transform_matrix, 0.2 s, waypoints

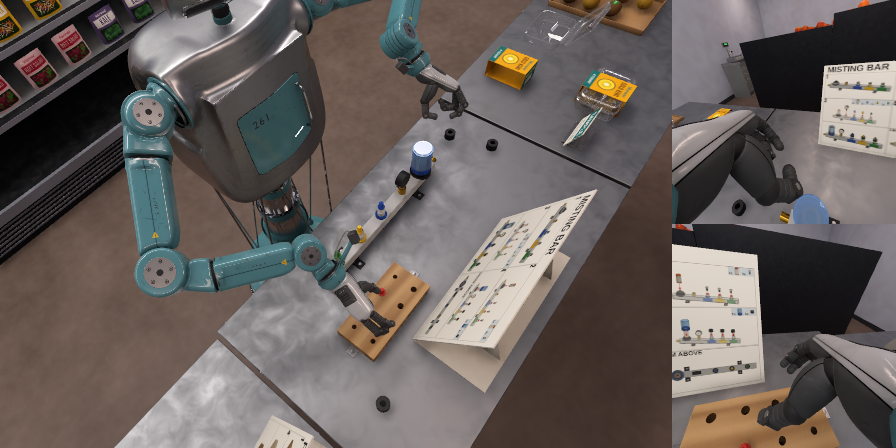R 564 -166 112, 31 47 -82, 83 -56 -1, 68, tips 15 5 125, 21 88 126, 4 88 126. L 417 281 232, 34 -39 -86, -76 -65 0, 15, tips 17 -26 106, 17 -68 108, 7 -44 74. Base. Camera 775 -449 1049, -39 35 -85, 76 64 -9
right matrix: 0.464 0.829 0.312 0.564 0.681 -0.559 0.472 -0.166 0.566 -0.007 -0.825 0.112; gripper: 0.068; thumb: 0.015 0.005 0.125; index: 0.021 0.088 0.126; middle: 0.004 0.088 0.126
left matrix: 0.559 -0.757 0.338 0.417 -0.652 -0.653 -0.386 0.281 0.513 -0.005 -0.859 0.232; gripper: 0.015; thumb: 0.017 -0.026 0.106; index: 0.017 -0.068 0.108; middle: 0.007 -0.044 0.074
base: 0.000 0.000 0.000

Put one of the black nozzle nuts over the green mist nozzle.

right matrix: 0.538 0.760 0.363 0.586 0.625 -0.649 0.434 -0.214 0.566 -0.007 -0.825 0.101; index: 0.021 0.088 0.125; middle: 0.004 0.089 0.126
left matrix: 0.559 -0.757 0.337 0.417 -0.652 -0.653 -0.386 0.281 0.512 -0.004 -0.859 0.232
